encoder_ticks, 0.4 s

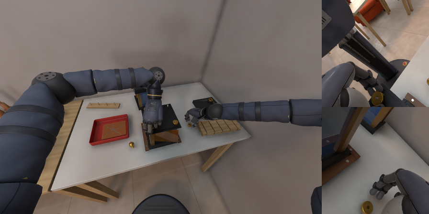R joints 97 48 -126 106 50 -31 57, 548 -186 38, 0 1 -100, 89 45 1, 37, tips 15 21 124, 24 73 125, 6 73 125, -9 40 66, -21 39 60. L joints 96 17 -98 87 129 -101 -117, 417 47 178, 0 0 -100, 99 -13 0, 19, tips 14 -30 124, 24 -63 125, 6 -64 125, -10 -43 56, -22 -41 51. Torso joints 695. Base. Head 0 45. Camera 132 -1 589, 71 0 -70, 0 -100 0
3153,2599,615,3257,2612,1693,2701,37,15,21,124,24,73,125,6,73,125,-9,40,66,-21,39,60,3138,2239,931,3036,3512,897,722,19,14,-30,124,24,-63,125,6,-64,125,-10,-43,56,-22,-41,51,695,0,0,2048,2049,2558

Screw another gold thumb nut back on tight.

3151,2598,616,3256,2610,1693,2703,37,15,20,124,24,73,125,7,73,125,-9,40,66,-21,39,59,3166,2177,896,3036,3462,817,514,20,14,-28,124,24,-64,125,6,-65,124,-11,-42,57,-22,-41,51,696,0,0,2048,2049,2558
